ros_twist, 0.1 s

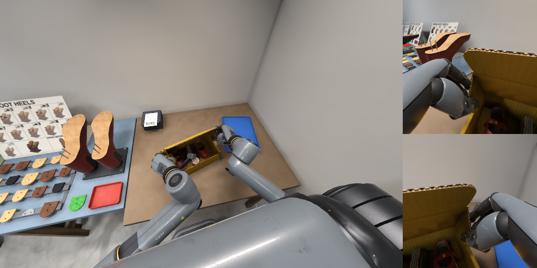R 486 -202 155, 43 44 -79, 85 -50 19, 5, tips 20 40 123, 26 70 127, 6 52 125, -13 53 120. L 437 31 154, 58 -21 -78, -56 -81 -20, 4, tips 20 -39 123, 25 -68 128, 6 -50 123, -13 -49 120. Base. Head -17 52. Camera 119 -23 683, 59 -18 -78, -30 -95 0

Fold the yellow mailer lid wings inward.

right_twist: {linear: {x: -0.049, y: -0.034, z: -0.080}, angular: {x: -0.03, y: -0.29, z: 0.33}}
right_gripper: {position: 0.000}
right_thumb: {thumb_x: 0.000, thumb_y: -0.018, thumb_z: 0.005}
right_index: {index_x: -0.004, index_y: 0.012, index_z: 0.007}
right_middle: {middle_x: 0.000, middle_y: 0.012, middle_z: 0.008}
right_ring: {ring_x: -0.001, ring_y: 0.009, ring_z: 0.010}
left_twist: {linear: {x: -0.061, y: 0.013, z: -0.084}, angular: {x: 0.14, y: -0.20, z: -0.36}}
left_gripper: {position: 0.000}
left_thumb: {thumb_x: -0.002, thumb_y: 0.018, thumb_z: 0.011}
left_index: {index_x: 0.000, index_y: 0.000, index_z: 0.000}
left_middle: {middle_x: 0.000, middle_y: 0.000, middle_z: 0.000}
left_ring: {ring_x: 0.000, ring_y: 0.000, ring_z: 0.000}
cmd_vel: {linear: {x: 0.000, y: 0.000}, angular: {z: 0.00}}
head: {pan: 0.00, tilt: 0.00}
